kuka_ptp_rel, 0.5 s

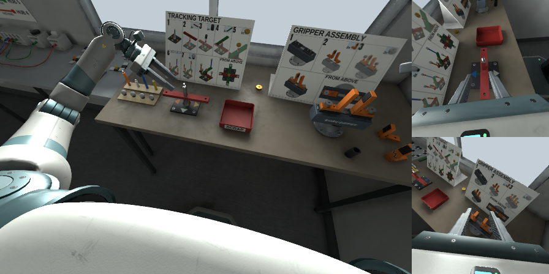R joints 52 69 -16 111 -91 86 2, 610 -426 324, 61 37 -71, 52 -86 0, 54. L joints 48 48 -29 86 -81 90 -58, 648 294 108, 8 -70 -71, -99 -12 0, 52. Torso joints 649. Base. Camera 122 15 561, 53 13 -84, 23 -97 0

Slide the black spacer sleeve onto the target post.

R: PTP_REL {A1 -16.65, A2 24.68, A3 -14.79, A4 7.66, A5 2.05, A6 -36.59, A7 4.32}
L: PTP_REL {A1 0.52, A2 0.59, A3 0.93, A4 -3.69, A5 -6.89, A6 -8.25, A7 9.70}
